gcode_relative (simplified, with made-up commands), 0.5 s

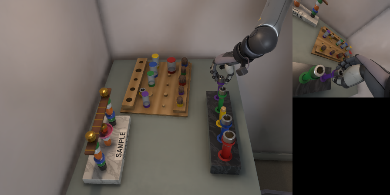R 409 -191 133, 1 -1 -100, 83 -56 1, 17, tips 12 22 104, 20 51 104, 5 53 102, -9 36 47. Base. Camera 475 486 687, 21 -70 -68, -98 -19 -10

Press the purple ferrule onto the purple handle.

G91 G1 X9.5 Y0.2 Z20.8 A-0.2 B-0.4 C1.3 S33.3
M100 (thumb) 0.4 -3.4 0.0
M100 (index) 0.0 8.1 1.1
M100 (middle) 1.0 10.3 2.7
M100 (ring) 0.0 -1.7 5.8
